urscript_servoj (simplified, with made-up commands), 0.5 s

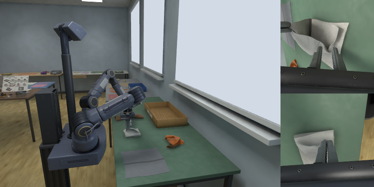R joints -17 72 47 93 -66 68 4, 350 142 90, 0 0 -100, -100 1 0, 2. L joints 46 44 14 104 15 49 -46, 387 260 48, 0 -71 -70, 0 70 -71, 22. Torso joints 596. Base. Camera 198 -1098 688, 19 95 -25, 98 -20 0
right: servoj([-0.2973, 1.2514, 0.8192, 1.6253, -1.1601, 1.1887, 0.0742])
right: rq_move(249)
left: servoj([0.8043, 0.7609, 0.2403, 1.8106, 0.2576, 0.8639, -0.8063])
left: rq_move(203)
set_torso([0.596])
set_base([0.000, 0.000, 0.0000])

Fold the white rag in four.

right: rq_move(252)
left: servoj([0.8098, 0.7441, 0.2392, 1.8034, 0.2560, 0.8885, -0.8046])
set_base([0.000, 0.000, -0.0001])
